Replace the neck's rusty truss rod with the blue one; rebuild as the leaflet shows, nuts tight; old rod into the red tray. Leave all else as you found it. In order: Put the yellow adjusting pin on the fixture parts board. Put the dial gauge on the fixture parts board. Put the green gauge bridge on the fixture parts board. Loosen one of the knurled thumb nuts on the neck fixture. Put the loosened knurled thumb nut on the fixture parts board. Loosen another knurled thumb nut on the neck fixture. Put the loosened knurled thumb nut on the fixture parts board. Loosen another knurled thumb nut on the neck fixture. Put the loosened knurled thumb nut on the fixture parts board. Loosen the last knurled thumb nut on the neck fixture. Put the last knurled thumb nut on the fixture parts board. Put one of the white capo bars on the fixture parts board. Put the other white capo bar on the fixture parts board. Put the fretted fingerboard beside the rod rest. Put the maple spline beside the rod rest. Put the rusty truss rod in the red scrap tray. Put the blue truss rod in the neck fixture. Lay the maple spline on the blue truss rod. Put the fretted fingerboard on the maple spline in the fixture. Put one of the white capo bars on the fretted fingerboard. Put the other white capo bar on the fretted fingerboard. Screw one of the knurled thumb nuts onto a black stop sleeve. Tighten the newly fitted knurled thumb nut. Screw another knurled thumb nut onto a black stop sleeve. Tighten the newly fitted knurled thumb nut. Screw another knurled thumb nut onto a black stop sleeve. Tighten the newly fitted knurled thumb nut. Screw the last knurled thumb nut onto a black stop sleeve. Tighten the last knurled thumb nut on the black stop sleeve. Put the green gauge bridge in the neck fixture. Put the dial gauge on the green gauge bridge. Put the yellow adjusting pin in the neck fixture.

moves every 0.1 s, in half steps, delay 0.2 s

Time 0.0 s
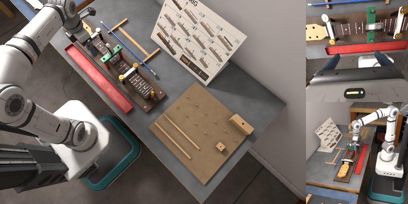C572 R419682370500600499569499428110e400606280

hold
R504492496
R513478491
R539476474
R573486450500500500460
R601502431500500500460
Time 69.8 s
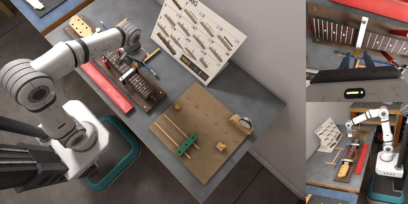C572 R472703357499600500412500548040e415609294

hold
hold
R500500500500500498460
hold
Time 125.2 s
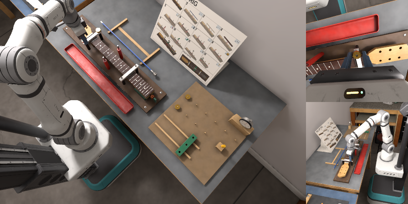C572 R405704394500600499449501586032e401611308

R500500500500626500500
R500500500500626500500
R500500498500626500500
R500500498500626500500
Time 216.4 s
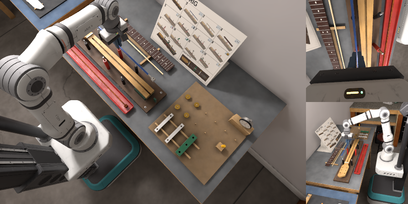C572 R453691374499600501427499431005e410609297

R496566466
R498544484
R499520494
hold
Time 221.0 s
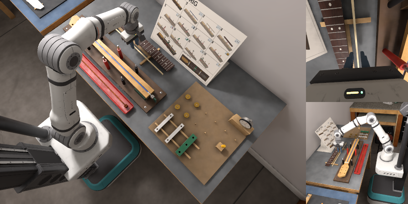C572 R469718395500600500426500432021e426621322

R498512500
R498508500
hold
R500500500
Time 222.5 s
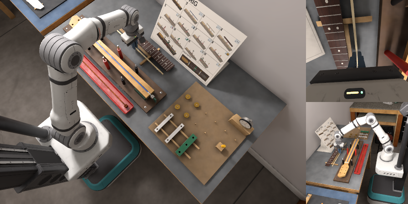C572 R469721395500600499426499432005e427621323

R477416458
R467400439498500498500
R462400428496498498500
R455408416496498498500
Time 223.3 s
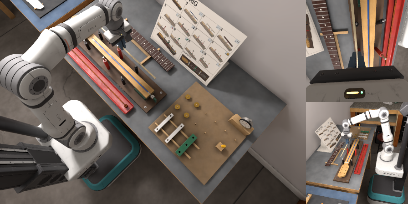C572 R457690372502600498427500431005e412609298

R485578471498498500500
R495574490
R498550496
R500522498
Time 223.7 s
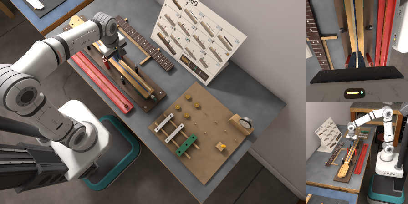C572 R452701363502600496428499430005e407607290

hold
hold
hold
R500506500
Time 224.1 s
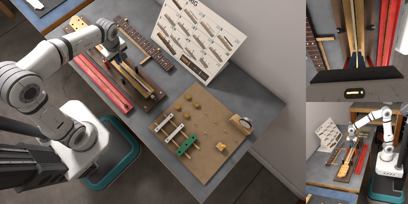C572 R452706363502600496428499430005e408607292

R500512502
R498510498
R496504496
R498502496
R502502502
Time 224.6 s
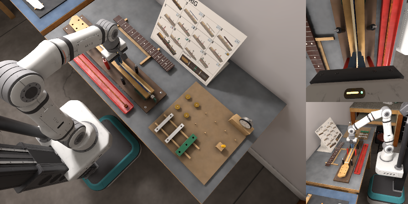C572 R452707363502600497428499430005e408608292

R502504502500500500500
R500504500
R498504498502500500500
R498506500502500502500
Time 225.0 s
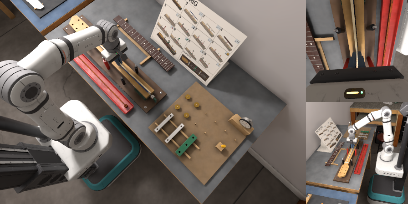C572 R452708363502600497428499430005e409608293

R500506500
R500506502502500504500
R500506500
R500506500502500502500
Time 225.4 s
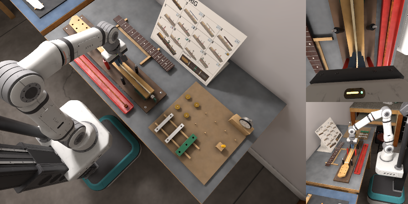C572 R451709363501600498428499430005e409608293

hold
hold
R500500500502500500512
hold
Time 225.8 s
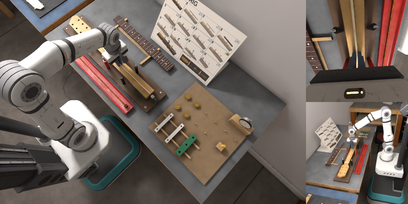C572 R451710363500600499428499431005e409608293

hold
hold
hold
R498498500
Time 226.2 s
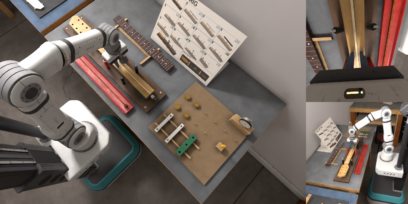C572 R451710363500600500428500431017e409608292

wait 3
R502486504
R509470511
R528458537
R549460567498502500540
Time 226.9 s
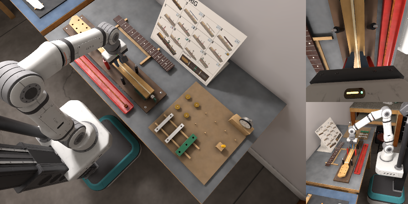C572 R451708363500600500428500431017e409608292

R568474593498502500540
R577492604500502500540
R578518606502502500540
R575542603502502500536
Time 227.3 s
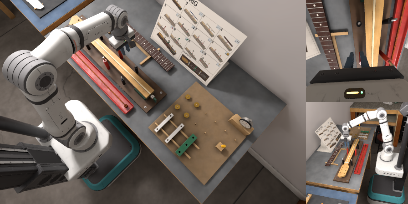C572 R462701378500600499427499431024e414610301

R566560592500502500500
R556564576
R538556550
R519542526
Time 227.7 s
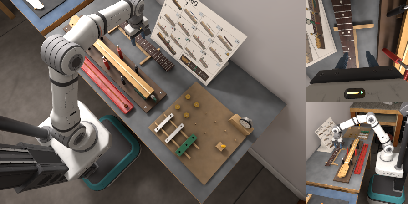C572 R476710398499600499426498432060e428621322

R507520507
R502506502
R500500500
hold
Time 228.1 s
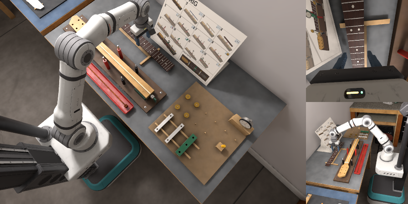C572 R480717403499600499426499432064e433628329

hold
R500506498
R500514498
R500518498
R500518500
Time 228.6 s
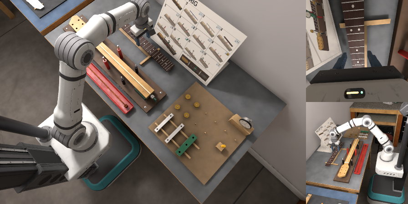C572 R480718403500600499426499432064e433627329

R500514500
R500508500
hold
hold
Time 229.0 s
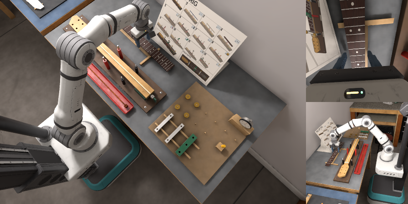C572 R480722403500600499426499432064e434628330

R498500500500500500460
R498502500500500500460
R500502500500500500460
R500500498500500500460
R500500498500500500460
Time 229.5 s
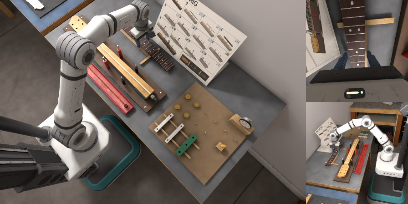C572 R480722403500600499426499432055e434628330

R500498500500500500490
R500498500500500500490
R500500500500500500490
hold
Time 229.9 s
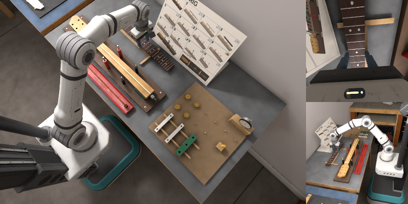C572 R480722403500600499426499432049e434628330

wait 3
R500484498
R495468494
R483440476
R469422455
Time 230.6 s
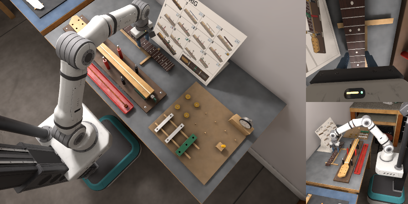C572 R480720403499600499426499432049e434628330

R455408436
R446410425500498500500
R441414418500498502500
R438420412500498502500
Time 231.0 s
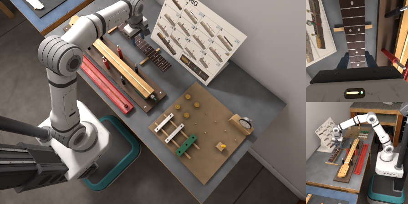C572 R473705393500600500426500432049e427620320

R434436406500498502500
R431456403
R438492412
R452528431
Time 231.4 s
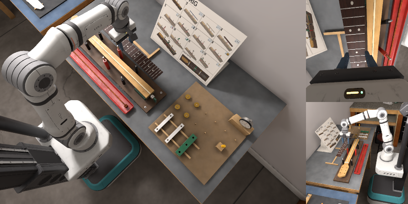C572 R461690375499600501428500431049e414610300

R472566461
R486584481500498502500
R495574494
R500550498500500500500
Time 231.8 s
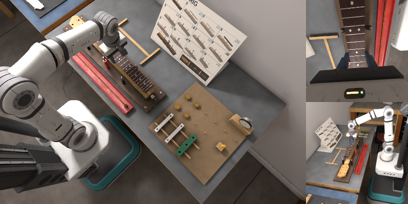C572 R452698363499600500428499431049e406607288

R500522500
hold
hold
hold
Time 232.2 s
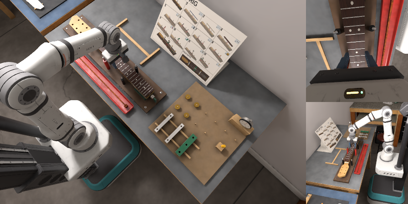C572 R452707362498600500428499431049e408607291

hold
R500502500
R500506498
R500508498
R500508500
R500508500
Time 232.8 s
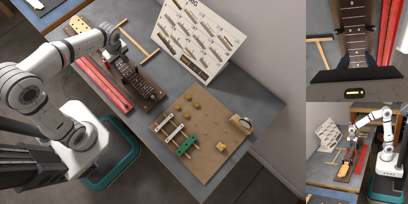C572 R452708362499600501428499431049e408607291

R500508500498500498500
R500506500
R500506500
hold
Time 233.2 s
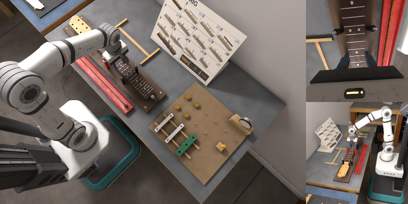C572 R452709362499600500428499431049e409607292

hold
R500500500
R500494500
R500488500
R498484500502500502500
R498488500
